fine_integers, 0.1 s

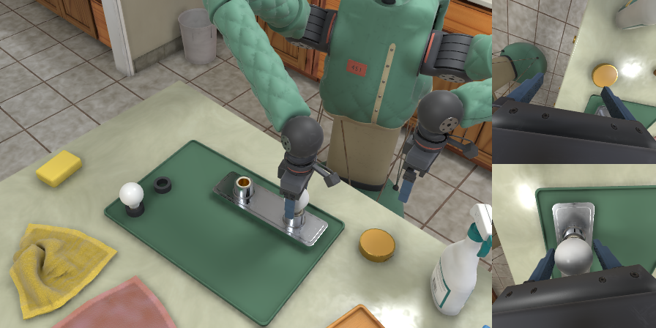R 778 -37 97, 0 1 -100, 100 -5 0, 71. L 658 209 153, 0 0 -100, 97 -25 0, 110. Camera 1535 154 1004, -65 -27 -71, -39 92 0
77795,-3697,9750,-22681,-21630,-62,7082,65769,20900,15280,24864,19195,-71,11000

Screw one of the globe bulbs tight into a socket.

77819,-3630,9905,-22300,-22022,-36,7082,65697,20944,15326,24858,19189,-59,11000
